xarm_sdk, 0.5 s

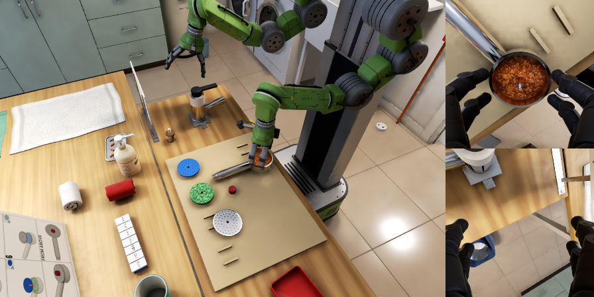R 495 -306 166, 31 -8 -95, 87 -36 32, 126, tips 18 -74 147, 18 74 147, -18 74 147, -18 -74 147. L 409 152 57, 0 0 -100, -73 -68 0, 78, tips 19 47 146, 18 -47 146, -18 -47 146, -18 48 146. Camera 808 674 825, -29 -60 -75, -89 45 -2
right.set_servo_cartesian([494.8, -306.4, 166.4, 161.3, -2.4, 68.3])
right.set_gripper_position(850)
right.move_thumb(18.4, -73.8, 146.7)
right.move_index(18.4, 73.7, 146.7)
right.move_middle(-18.4, 73.7, 146.7)
right.move_ring(-18.4, -73.7, 146.7)
left.set_servo_cartesian([409.0, 152.2, 56.5, -179.9, 0.0, -46.8])
left.set_gripper_position(529)
left.move_thumb(19.0, 47.4, 146.3)
left.move_index(18.4, -47.0, 146.2)
left.move_middle(-18.4, -47.4, 146.3)
left.move_ring(-18.4, 47.5, 146.1)

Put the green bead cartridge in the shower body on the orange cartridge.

right.set_servo_cartesian([494.9, -306.4, 166.4, 161.3, -2.4, 68.3])
right.move_index(18.4, 73.6, 146.7)
right.move_middle(-18.4, 73.6, 146.7)
left.set_servo_cartesian([415.4, 152.7, 79.2, -178.9, -0.9, -49.2])
left.set_gripper_position(531)
left.move_thumb(18.0, 47.4, 146.3)
left.move_index(18.4, -47.8, 146.2)
left.move_middle(-18.4, -47.8, 146.3)
left.move_ring(-18.4, 48.2, 146.1)
